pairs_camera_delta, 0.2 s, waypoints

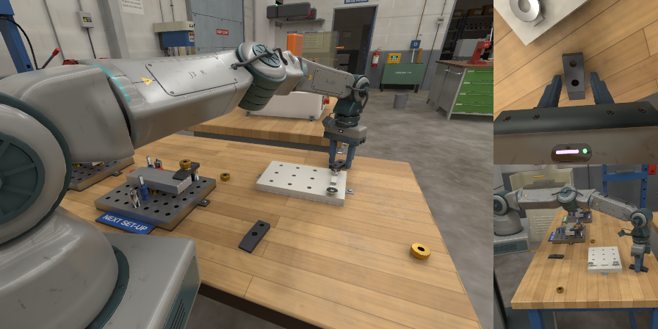R 294 -8 750, 3 90 44, -66 -31 69, 44. Base. Camera 342, -3 -90 -44

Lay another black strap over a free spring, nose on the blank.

position x=+0 y=+1 z=-1 grip=-40 | base forward=+0 left=+0 turn_left=+0.0
